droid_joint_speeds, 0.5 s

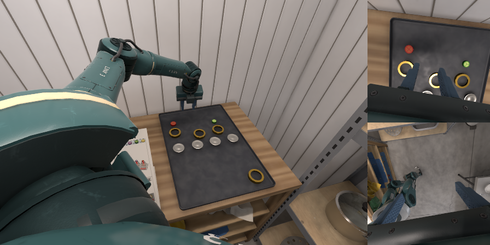R joints 76 140 -42 135 -54 108 -155, 113 -427 437, 0 0 -100, -34 -94 0, 110. L joints 90 59 -119 61 -89 57 62, 525 558 139, 14 21 -97, 84 -55 -1, 41. Torso joints 500. Base. Head 50 42. Camera 83 64 634, 48 57 -67, 77 -64 0

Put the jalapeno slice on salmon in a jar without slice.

[-0.01, -0.01, -0.01, -0.01, -0.01, -0.01, 0.00, 0.00, -0.02, -0.05, 0.01, -0.05, 0.00, 0.00, 0.00, 0.63, 0.000, 0.004, -0.002, 0.000, 0.00, 0.00]
